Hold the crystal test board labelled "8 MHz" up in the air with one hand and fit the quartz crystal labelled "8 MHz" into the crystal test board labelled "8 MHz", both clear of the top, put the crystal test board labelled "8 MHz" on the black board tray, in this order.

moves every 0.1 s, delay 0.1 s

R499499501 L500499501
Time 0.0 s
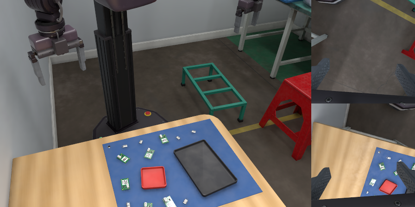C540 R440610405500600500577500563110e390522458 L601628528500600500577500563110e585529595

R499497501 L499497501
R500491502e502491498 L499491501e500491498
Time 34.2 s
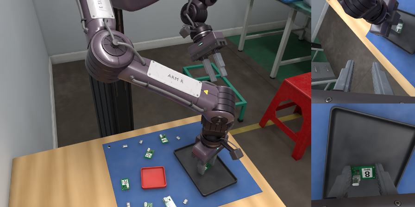C540 R545681380500600503428502431039e479577376 L552620417534565432439570537030e588535500

hold
R500499501500500500510
R500498501500500500509
hold
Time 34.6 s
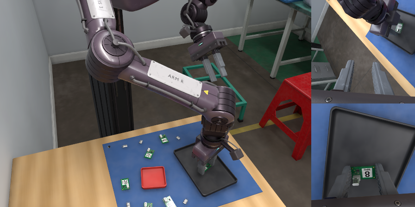C540 R545681380500600503428502431039e479577376 L552620417534565432439570537030e588535500

hold
hold
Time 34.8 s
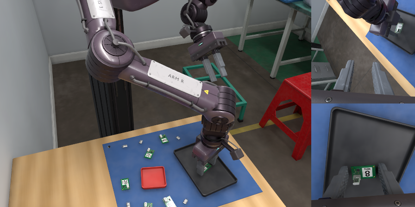C540 R545680380500600503428502431048e479577376 L552620417534565432439570537030e588535500

R499495501
R499490501500500500508
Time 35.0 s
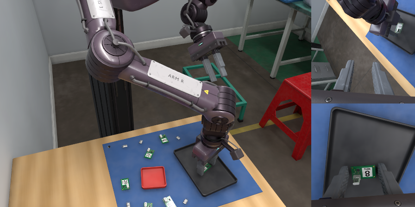C540 R545680380500600503428502431048e479577376 L552620417534565432439570537030e588535500

R500482501
R499475502
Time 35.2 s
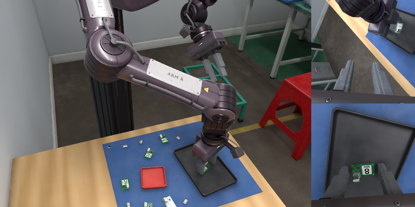C540 R545678380500600503428502431048e478576375 L552620417534565432439570537030e588535500

R499467502
R500463501
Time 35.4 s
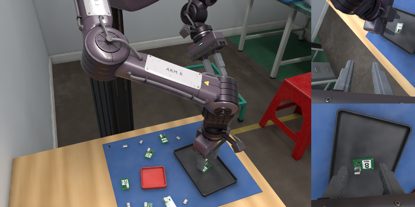C540 R545673380500600503428502431051e477574373 L552620417534565432439570537030e588535500

R500468501
R499478502e503488495
